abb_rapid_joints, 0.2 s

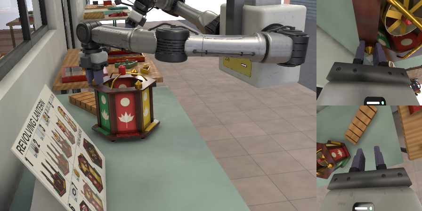R joints 145 76 -123 132 -97 89 73, 416 -382 321, 49 -19 -85, -36 -93 0, 27. L joints 95 -6 -89 50 -86 93 -85, 614 -87 205, 0 0 -100, -63 78 0, 25. Torso joints 226. Base. Camera 767 1149 548, -28 -90 -35, -95 31 -3
T_ROB_R: MoveAbsJ [145.4,76.0,-122.5,131.9,-96.9,89.2,73.0], vmax, fine, tool0;
T_ROB_R: g_MoveTo 26.9;
T_ROB_L: MoveAbsJ [95.0,-5.7,-89.3,50.4,-86.0,93.3,-84.9], vmax, fine, tool0;
T_ROB_L: g_MoveTo 24.6;
Set_torso [226.2];
Set_base [0.0,0.0,0.0];

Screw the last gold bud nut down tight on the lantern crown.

T_ROB_L: MoveAbsJ [94.9,-5.7,-89.3,50.5,-86.1,93.3,-88.9], vmax, fine, tool0;
T_ROB_L: g_MoveTo 19.0;
